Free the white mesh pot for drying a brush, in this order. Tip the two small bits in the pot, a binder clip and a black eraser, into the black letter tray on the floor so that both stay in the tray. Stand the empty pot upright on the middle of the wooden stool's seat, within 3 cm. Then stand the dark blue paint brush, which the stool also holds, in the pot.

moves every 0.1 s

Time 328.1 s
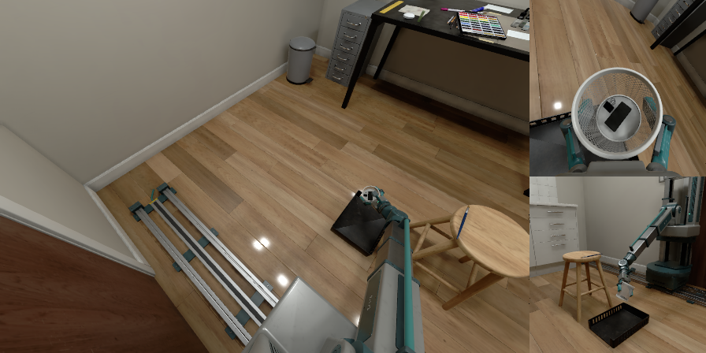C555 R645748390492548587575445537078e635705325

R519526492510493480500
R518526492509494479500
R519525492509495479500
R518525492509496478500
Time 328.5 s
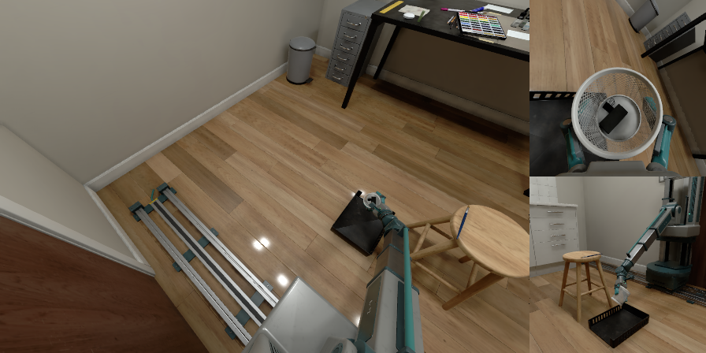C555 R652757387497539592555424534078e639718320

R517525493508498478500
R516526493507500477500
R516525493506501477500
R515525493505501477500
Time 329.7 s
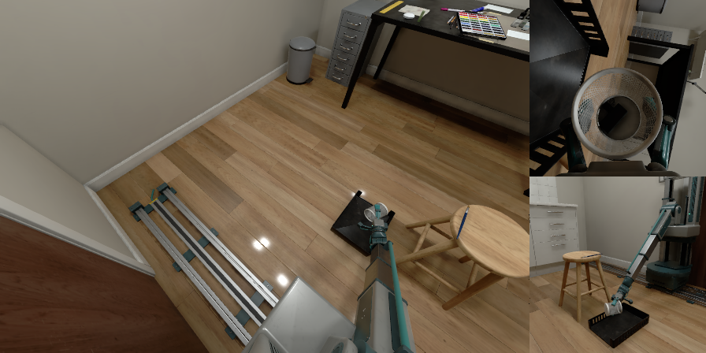C555 R665782381527519594483405525078e638752315

R497503498497498482500
R495501498496497482500
R495500498496497482500
R495500498496497482500
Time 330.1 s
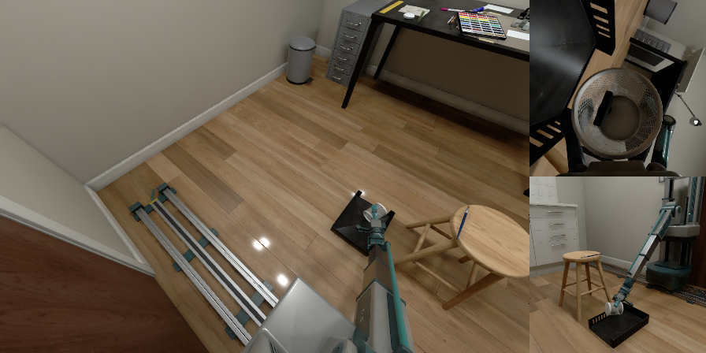C555 R664782381529518594462412528078e636754314

R495500498496497482500
R495501498496497482500
R495500498496497482500
R495500499496497482500
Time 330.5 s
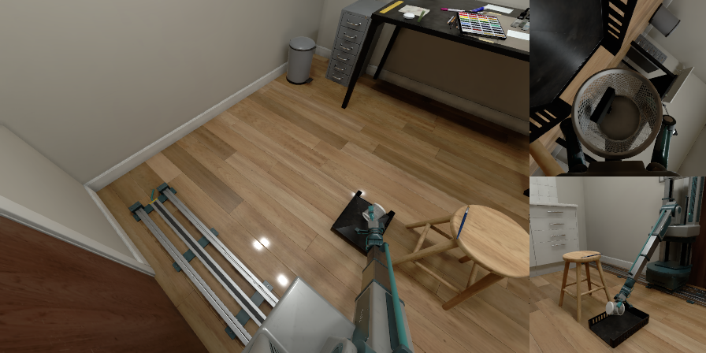C555 R662783380529516594442425531078e634755314

R495500499496497482500
R495501498496497482500
R494501498496497482500
R494501498496497482500
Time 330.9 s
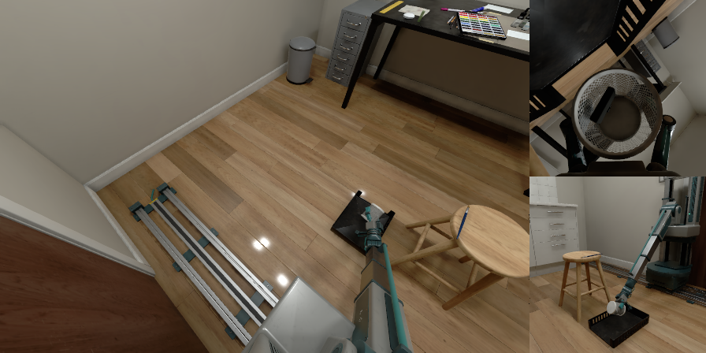C555 R660783379529515595426441532078e632756313

R494501499496497482500
R495501498496497482500
R495500498496497483500
R495500498497497484500
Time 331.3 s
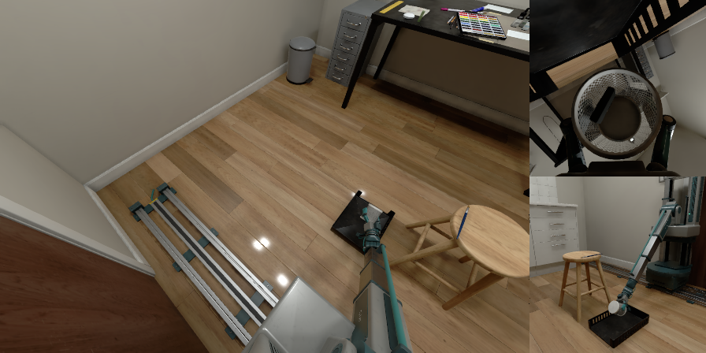C555 R658783379528513595414461531078e631757312

R496500499497498486500
R497500499497498487500
R498500500
hold
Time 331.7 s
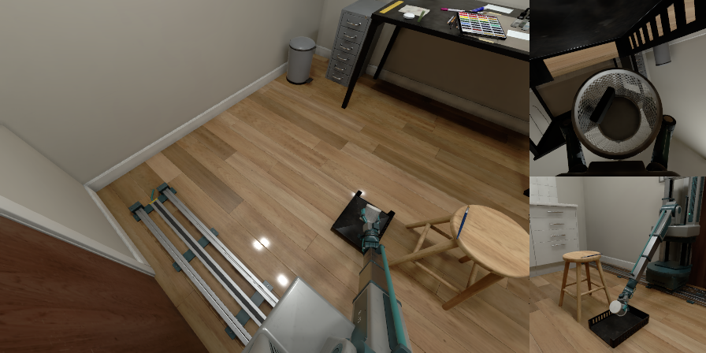C555 R657783378528512595408474530078e630758312

R500500500500500499500
hold
hold
R499495498502500497500
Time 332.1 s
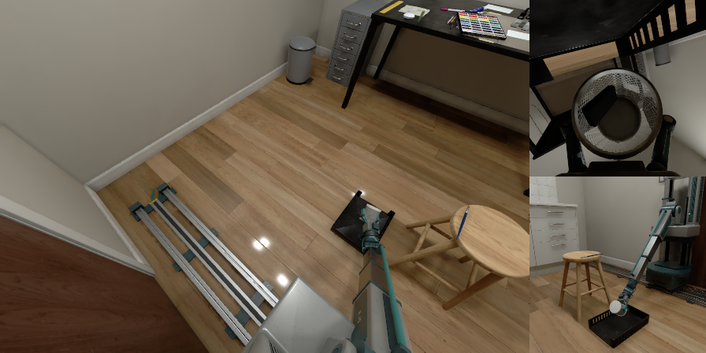C555 R657783378528512595408474530078e630758312

R498490497504500493500
R498486496506500491500
R498485496506500490500
R498486495506500490500
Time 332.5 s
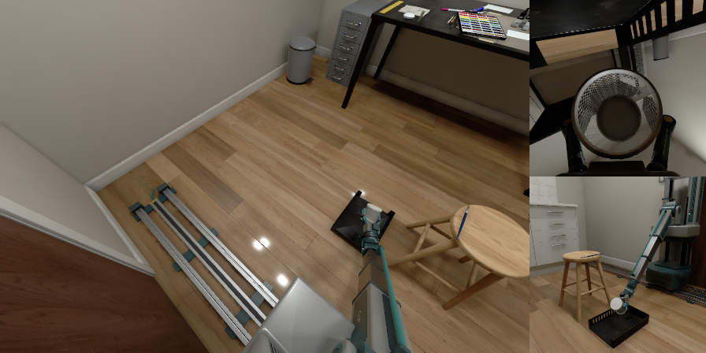C555 R656779377529503596406483529078e629758310

R497486495506500490500
R498487495506500491500
R498488496505500492500
R498489497505500493500
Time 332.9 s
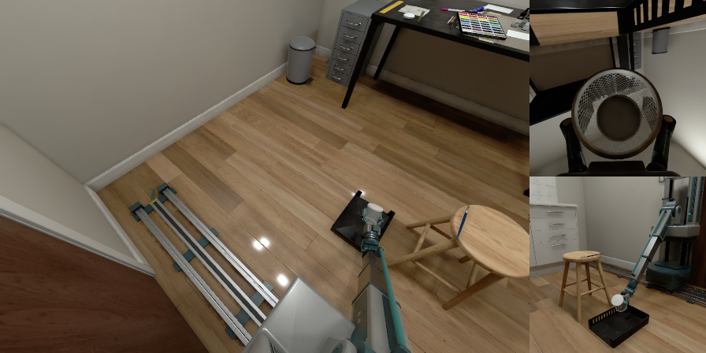C555 R655774375529493596404491528078e628759309

R498491498504500494500
R499494499
hold
hold
hold
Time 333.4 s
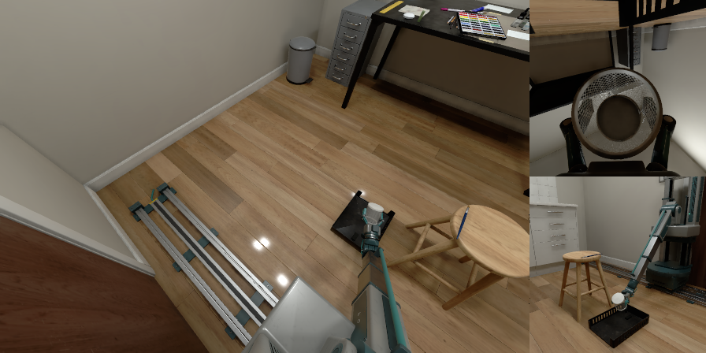C555 R655772375528489595404495528078e628759309

R501485499500499501500
R502469498501498503500
R502457498501496509500
R502455498502494515500
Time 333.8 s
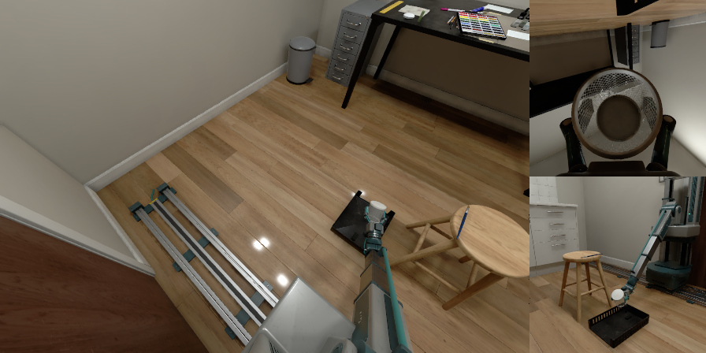C555 R656764375527490596404490526078e629751308

R502460498502493519500
R502466498502493521500
R502470499502493522500
R502472499501493522500
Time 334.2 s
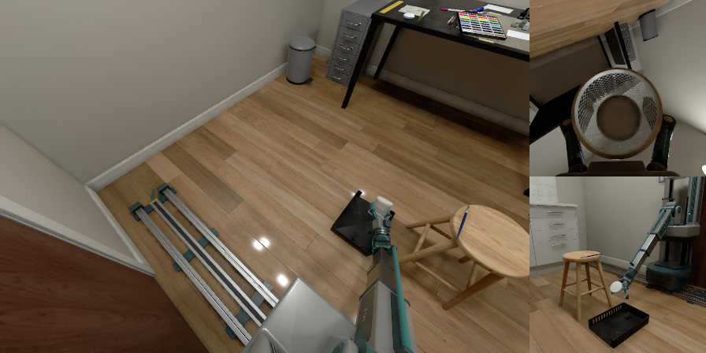C555 R656751374520493598407466517078e632737306

R503472498500493522500
R503473497499493522500
R504472497499494522500
R504473497498495523500
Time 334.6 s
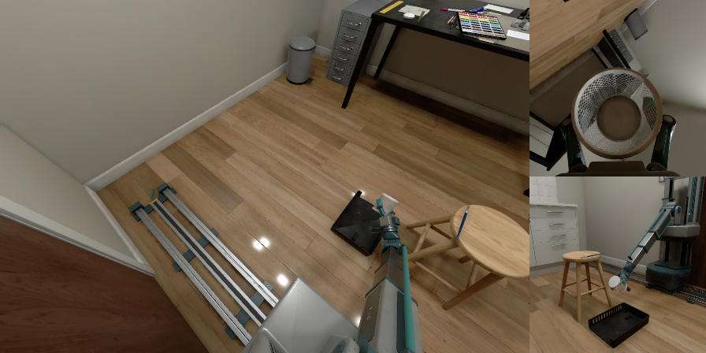C555 R657741373513499599419442510078e636725304

R505473496498496523500
R506473495497497523500
R506473495496497523500
R507473494496498523500
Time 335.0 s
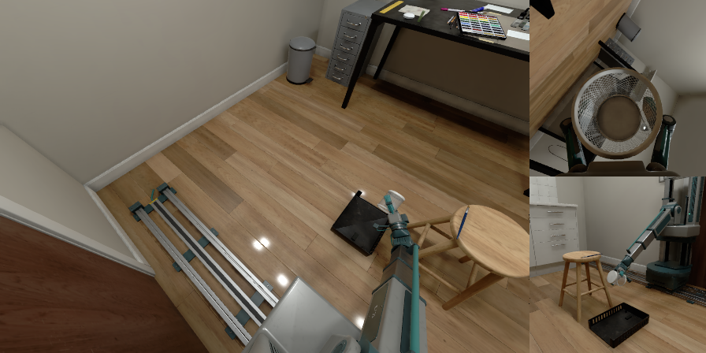C555 R659731372508505600438422509078e640713302

R508473494496499523500
R509474493495500523500
R510474493495500523500
R510475492494501522500
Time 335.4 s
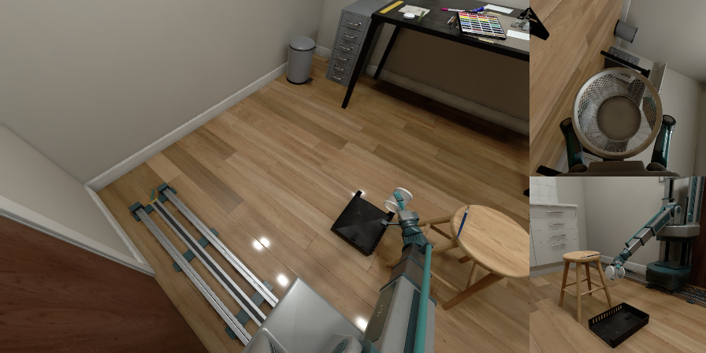C555 R662722369505513599462408513078e643701299

R511475492494502522500
R512475492494503522500
R512476491494504522500
R513476490494505522500
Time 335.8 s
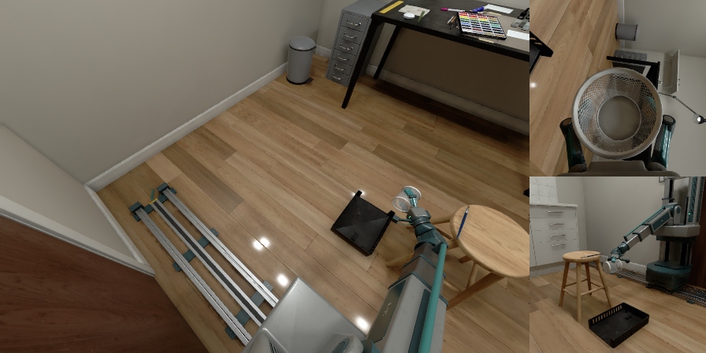C555 R666713366503521598489403521078e647689297

R514477489493506522500
R515477490493507522500
R515477490493508521500
R515478489494509521500
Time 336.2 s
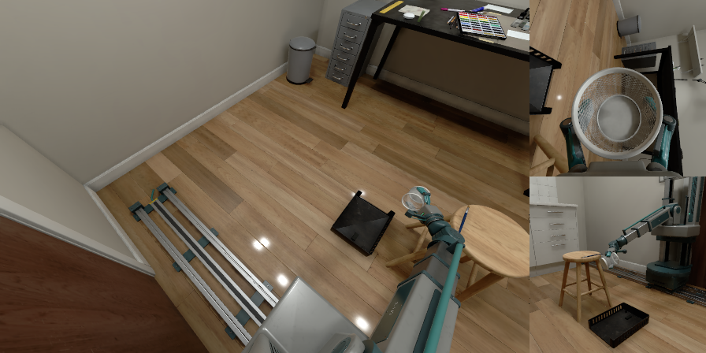C555 R671705363504530595517406529078e651678295

R516479488494510520500
R516480488494511520500
R517480488494511520500
R517480487494512519500
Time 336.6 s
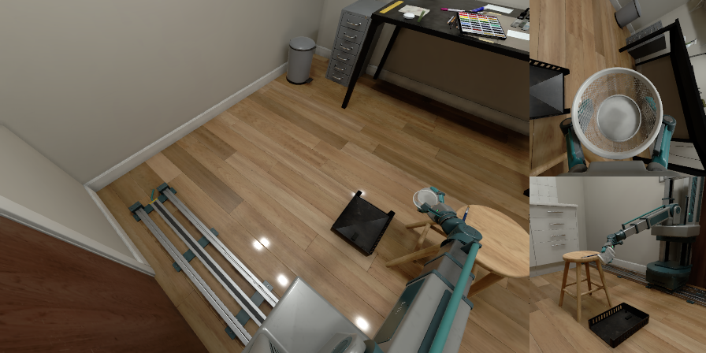C555 R677697358507539592543416532078e654667293

R518482487494513519500
R518482487495514518500
R519484487496515518500
R520484486496515517500
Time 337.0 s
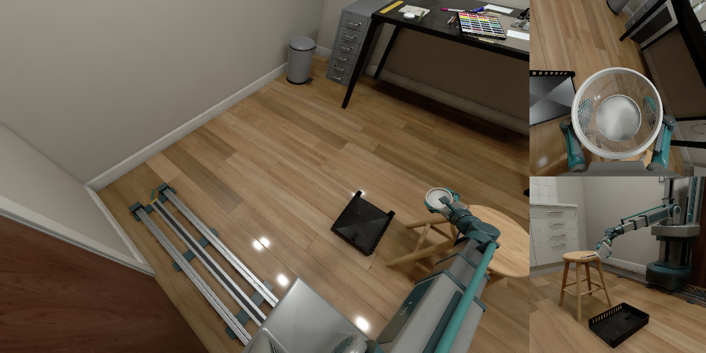C555 R683691353512547588566431528078e656658290

R520485485496516517500
R521486485496516516500
R521488485497517516500
R521489485498518515500
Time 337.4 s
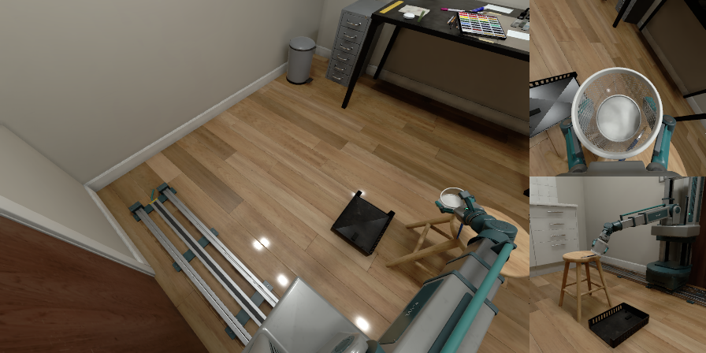C555 R691686348518554582583447516078e660650288

R521490484498518515500
R521491484499519514500
R522492484499519514500
R522494484500520513500
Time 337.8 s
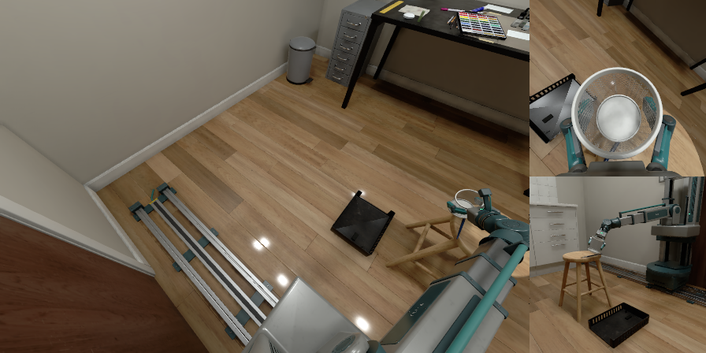C555 R698683342526559576593463496078e662645287

R523495484500520512500
R523497484501520512500
R523498484502520511500
R523499483503521511500
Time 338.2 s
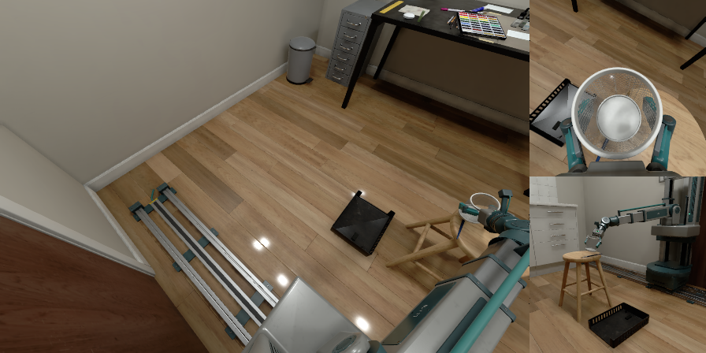C555 R707682337535563569594478473078e665642285

R523500483503521510500
R523501483503521510500
R524501483504521508500
R525501482504520508500
